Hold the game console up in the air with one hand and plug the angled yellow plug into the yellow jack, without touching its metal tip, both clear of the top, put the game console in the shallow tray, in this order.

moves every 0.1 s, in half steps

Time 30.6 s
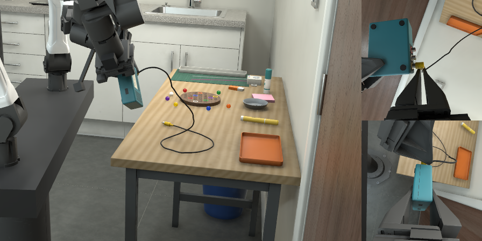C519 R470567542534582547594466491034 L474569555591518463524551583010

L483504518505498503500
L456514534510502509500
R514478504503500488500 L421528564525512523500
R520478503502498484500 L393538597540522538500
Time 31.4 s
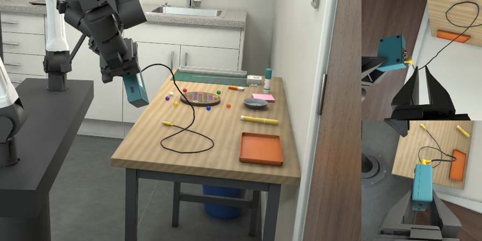C519 R474567543538579548591460494034 L462569569580542457526541588014

R668508560491462419500 L463512629538532591500
R681500567491460411500 L461518620530530595540
R684496570492458407500 L463518606519526590540
R683492574492458407500 L475516593512518580540
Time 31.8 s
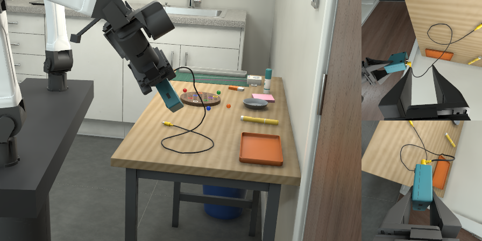C519 R492573550548570552579440508034 L465567585559569458519538590052

R681486576490458406500 L487520571508510564523
R682482578491460404500 L495514550505506545500
R678482579491460404500 L496504530501504527500
R674488578492460407500
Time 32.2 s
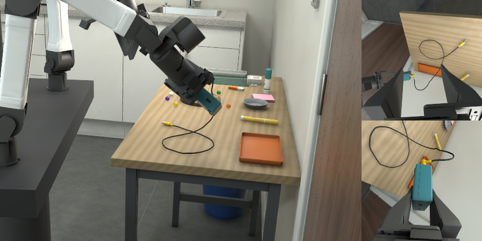C519 R513579558558558557557421523034 L466569594541582460511539591075

R668496576491462409500
R666500576491462411500
R662502577491466411500 L498498499
R656504575492468415500
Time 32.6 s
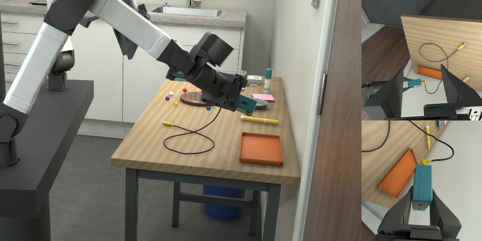C519 R534585567565543563528410533034 L465569595538583459510540591075

R635518567493472426500
R609536556495478441500
R568554541498484462500
R532566527499488481500
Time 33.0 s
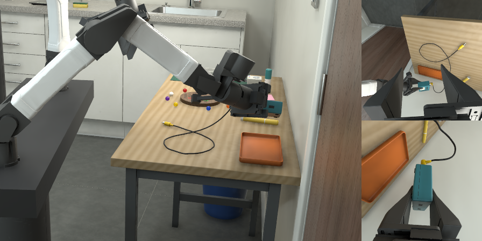C519 R551593573568530567504407537034 L465569595538583459511540591075

R512550518
hold
hold
hold
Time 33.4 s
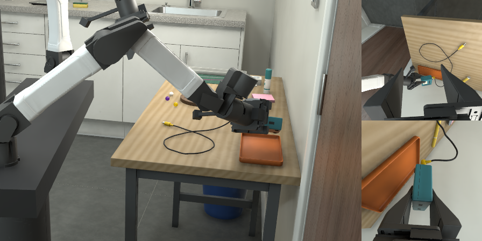C519 R551602574567533567506408539034 L465569595538583459511540591075

R507472514
hold
hold
R506490502503496488500
R508502492
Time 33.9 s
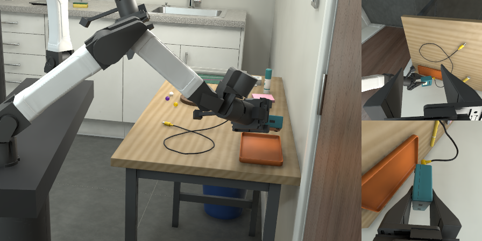C519 R551602574567531567504408539034 L465569595538583459511540591075

R508514488503498488500
R507526483504496486500
R504542485
R505552483
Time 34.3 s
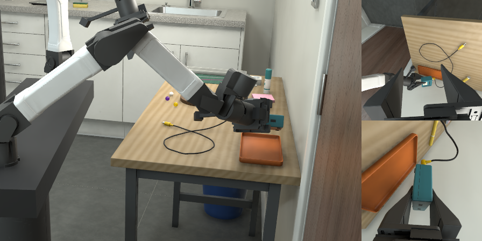C519 R552602573568528568501407538034 L465569595538583459511540591075

R508548486501498490500
R513536491501498488500
R513524497
R512516501
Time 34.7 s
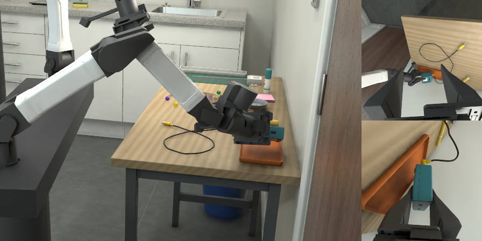C519 R553610571568529567502408538034 L465569595538583459511540591075

R512508501
R512504501503496488500
hold
hold
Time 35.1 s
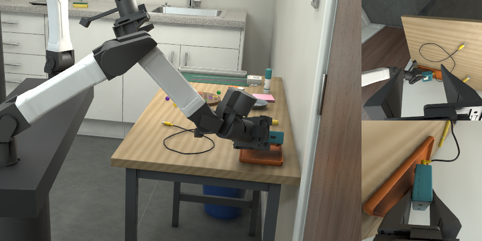C519 R553613571568529567501407538034 L465569595538583459511540591075

hold
R505466503
R498446506501498488500
R494440507
R494444509
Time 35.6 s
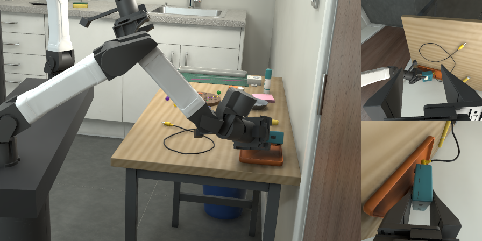C519 R553612571568528568501407538034 L465569595538583459511540591075

R498460508
R509474506502498486500
R513482506
R515486506
R515488506
R515490506
hold
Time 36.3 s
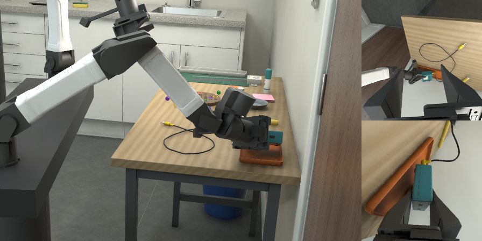C519 R552612572568528568501407538034 L465569595538583459511540591075

hold
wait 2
R506498508501500490500
R499512510498500493500
R495520509497500497500
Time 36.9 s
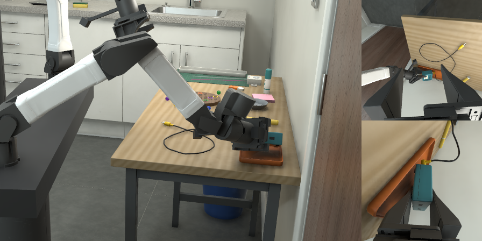C519 R552613572568528568501407538034 L465569595538583459511541591075

R496522507494502498510
R502498509490502497500
R508474510485502496500
R509470513476504498500
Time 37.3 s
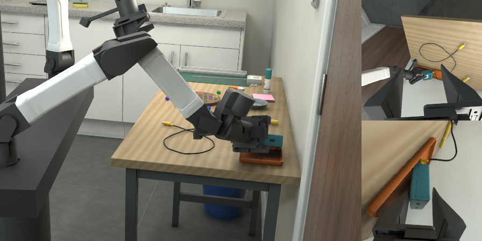C519 R552614572569529567500408540044 L465569595538583459511541591075

R508468515471504500511
R512458518468504497500
R511458520468504497510
R510462517470502496500
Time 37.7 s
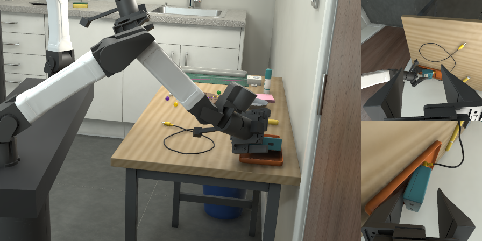C519 R553614574569538562503413549065 L465569595538583459511541591075

R509462513472502497505
R512462493474504495500
R514462473474504495500
R513460460474506495500
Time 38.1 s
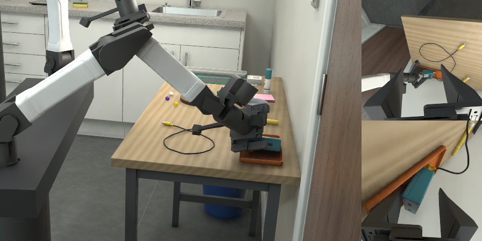C519 R552615575568546557505419558070 L465569595538583459511541591075

R512460454472506495500
R510458455471504494500
R509460451469504494500
R508462448468504496500
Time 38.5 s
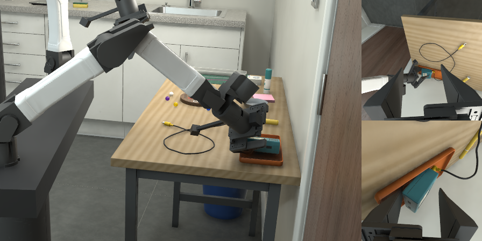C519 R552616571568552552507425566070 L465569595538583459511541591075

R502464447469504498500
R482456452479502501500
R460442458487498503500
R442416462495496505500
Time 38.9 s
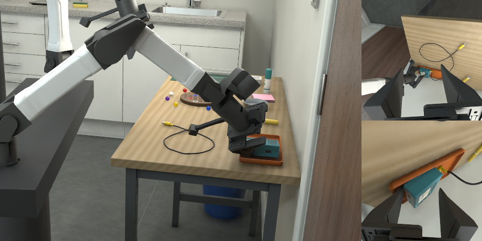C519 R550615565567559545509433574070 L465569595538583459511541591075

R427398462
R427384464499498504500
R434378468499498502500
R447390473500498500500
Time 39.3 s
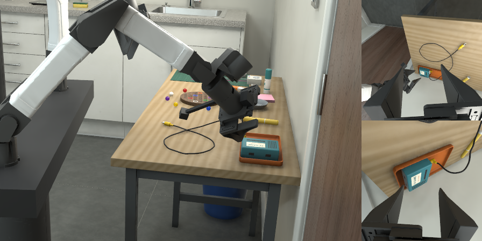C519 R544604561566560545509434575070 L465569595538583459511541591075

R462412481501498498500
R471444486
hold
hold
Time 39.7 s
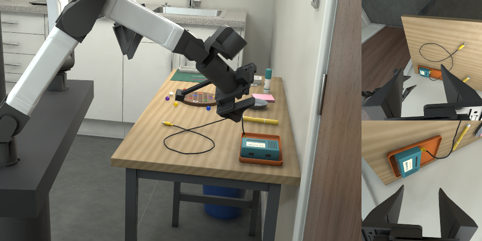C519 R541590559569557545507433574070 L465569595538583459511541591075

hold
hold
hold
hold
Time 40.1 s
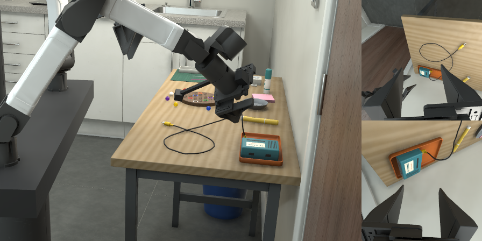C519 R540591559568558545508433574070 L465569595538583459511541591075

hold
hold
hold
hold
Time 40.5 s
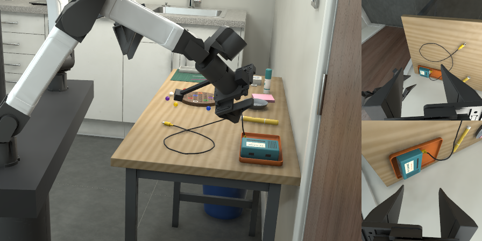C519 R540591559568558545508433574070 L465569595538583459511541591075

hold
hold
hold
hold
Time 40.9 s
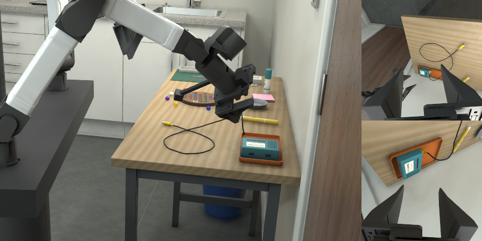C519 R540591559568558545508433574070 L465569595538583459511541591075

done
